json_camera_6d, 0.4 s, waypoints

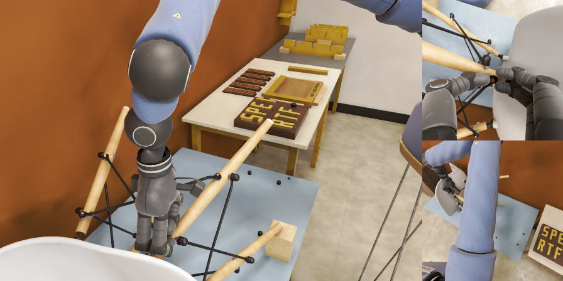R -90 199 672, 4 85 53, -25 52 -82, 9, tips 0 -16 158, 15 15 160, -15 15 160. Base. Camera 889, 0 -86 -51
{"arm": {"position": [-0.090, 0.199, 0.672], "rotation": [0.967, 0.103, -0.232, -0.251, 0.521, -0.816], "gripper": 0.009, "thumb": [0.000, -0.016, 0.158], "index": [0.015, 0.015, 0.160], "middle": [-0.015, 0.015, 0.160]}, "base": [0.000, 0.000, 0.000]}

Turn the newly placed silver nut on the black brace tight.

{"arm": {"position": [-0.091, 0.195, 0.676], "rotation": [0.870, -0.281, 0.405, 0.493, 0.463, -0.737], "gripper": 0.009, "thumb": [0.000, -0.017, 0.158], "index": [0.015, 0.014, 0.159], "middle": [-0.015, 0.015, 0.160]}, "base": [0.000, 0.000, 0.000]}
